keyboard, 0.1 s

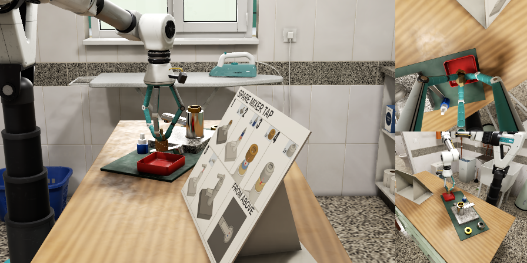R -103 381 1333, 0 100 0, -94 0 -35, 19, tips 0 -15 198, 13 8 199, -14 8 199. Camera 484, 0 27 96, 100 0 0

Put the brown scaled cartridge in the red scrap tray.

> x14
